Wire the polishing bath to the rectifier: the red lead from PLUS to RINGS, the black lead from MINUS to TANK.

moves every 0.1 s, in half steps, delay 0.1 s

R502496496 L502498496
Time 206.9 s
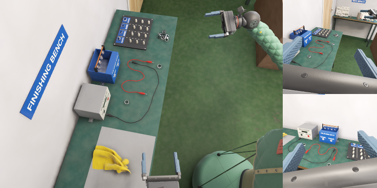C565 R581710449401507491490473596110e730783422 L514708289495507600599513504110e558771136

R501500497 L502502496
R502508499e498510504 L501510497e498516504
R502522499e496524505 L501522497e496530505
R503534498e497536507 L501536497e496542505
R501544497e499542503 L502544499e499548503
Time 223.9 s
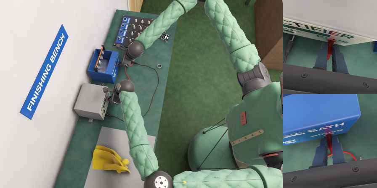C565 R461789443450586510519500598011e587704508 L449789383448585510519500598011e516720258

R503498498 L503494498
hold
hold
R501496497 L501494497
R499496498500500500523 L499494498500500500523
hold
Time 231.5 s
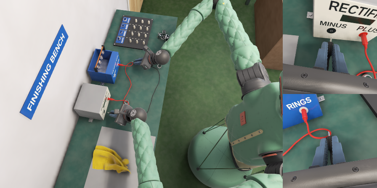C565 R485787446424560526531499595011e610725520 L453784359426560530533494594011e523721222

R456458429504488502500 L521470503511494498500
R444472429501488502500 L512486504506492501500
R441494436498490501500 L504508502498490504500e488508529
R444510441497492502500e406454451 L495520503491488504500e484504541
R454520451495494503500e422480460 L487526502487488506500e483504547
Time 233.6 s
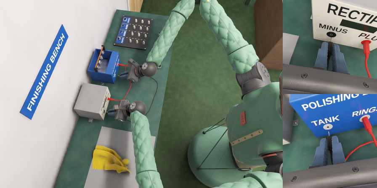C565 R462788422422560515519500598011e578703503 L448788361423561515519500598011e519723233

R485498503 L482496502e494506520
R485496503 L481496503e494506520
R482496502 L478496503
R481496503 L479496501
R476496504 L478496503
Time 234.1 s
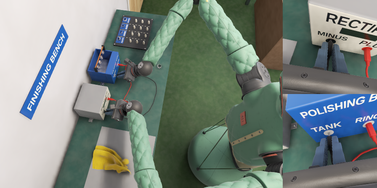C565 R458788423423562515519500598011e576702501 L444788362423562515519500598011e519722235

R477496505
R477496505
L488496500
L493496500
R489496502 L500496500
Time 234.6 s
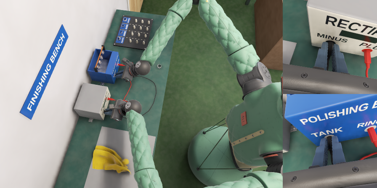C565 R456788423423563515519500598011e575702501 L444788362423563515519500598011e519723236

R494496502 L504496499
R500496500 L506496498
R504496499
R504496499
hold
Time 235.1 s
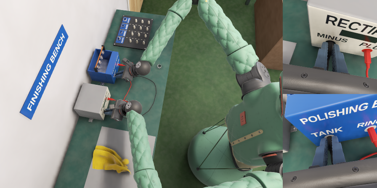C565 R456788423423561515519500598011e575702501 L444788362423561515519500598011e519723235

hold
R502496499 L502496499
R500496500500500500523 L499496498500500500523
hold
hold
hold
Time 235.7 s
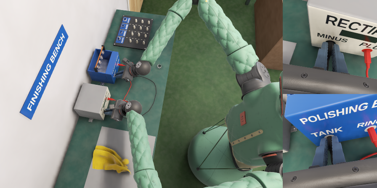C565 R456788423422561515519501598025e575702501 L444788362423562515519500598021e519723235

hold
hold
R505494497 L505494497
R509490496 L511490498
R518482495500500500507 L518482495500500500507
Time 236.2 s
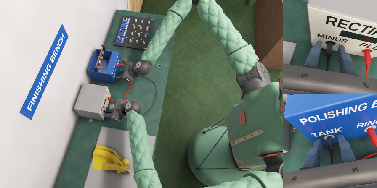C565 R456788423422561515519501598034e576702502 L444788362423562515519500598034e519723235

R533466493 L533466493e504484495
R547448488498500501511 L547448491504500499511e507476486
R558430483494498502500 L560430489508502497500e511472473
R562418481491496501504 L563420487509504496504e515472464
R563414483489494502500 L562414488511506498500e518466462
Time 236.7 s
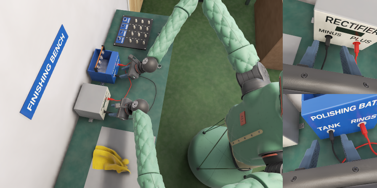C565 R468774420422561511518504598049e587702507 L456774360424562519521495598049e522715228

R557418484489494502500 L557420489509506496500
R543438489493496500500 L543438493508504497500
R528458491494498499500 L530460495506502498500
R513480494 L514480496
hold
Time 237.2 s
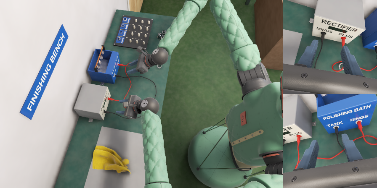C565 R478761418421562505515511598049e598704512 L466761359425562525524489596049e526709221

L502496499
hold
hold
hold
hold
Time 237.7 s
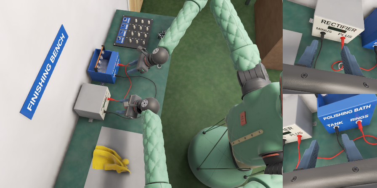C565 R478761418421562505515511598049e598704512 L466761359425562525524489596049e526709221

hold
hold
hold
hold
hold
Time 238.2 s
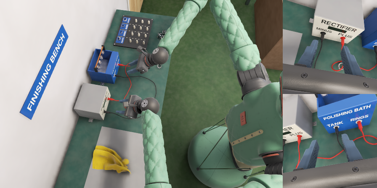C565 R478761418421562505515511598049e598704512 L466761359425562525524489597049e526709221

done
